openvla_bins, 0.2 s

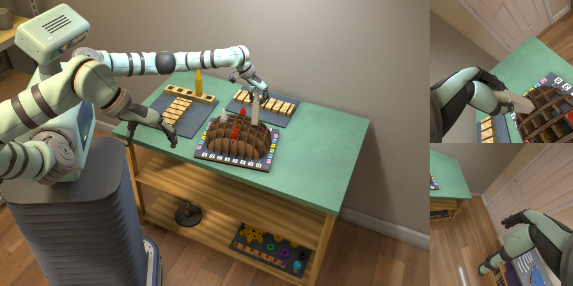R -143 -2 887, 0 75 67, 100 -4 4, 81, tips 13 -10 103, 18 89 104, 3 90 105. L 167 -165 1584, -5 73 68, -97 -19 14, 21, tips 11 -21 105, 18 -54 105, 4 -54 105. Base. Camera 1190, 0 -74 -67

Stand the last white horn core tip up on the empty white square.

128 128 128 128 128 128 255 128 128 128 128 128 128 128 128 128 128 132 132 128 128 128 19 128 128 128 128 128 128 128 128 128 128 128 128
